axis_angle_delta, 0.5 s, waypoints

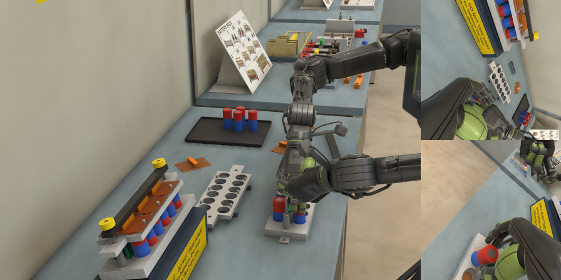R 505 152 73, -1 1 -100, 45 89 0, 38, tips 15 20 124, 24 73 125, 6 73 125, -10 41 63, -22 40 57. L 560 268 244, -12 -99 0, -61 8 79, 46, tips 15 -16 124, 23 -77 125, 6 -77 125, -10 -41 65, -21 -39 59. Base. Camera 922 1377 822, -15 -90 -40, -98 18 -4

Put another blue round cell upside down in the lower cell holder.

right position: 0.0 -1.0 2.5; gripper: 4.4; thumb: 0.0 -0.3 0.0; index: 0.0 0.3 0.0; middle: 0.0 0.3 0.0; ring: 0.0 -0.1 0.2; little: 0.0 0.0 0.1
left position: -0.4 -3.8 0.0; rotation: 0.83 -0.55 -0.02 0.2; thumb: 0.0 0.0 0.0; index: 0.0 0.0 0.0; middle: 0.0 0.0 0.0; ring: 0.0 0.0 0.0; little: 0.0 0.0 0.0
base: 0.1 0.0 0.0
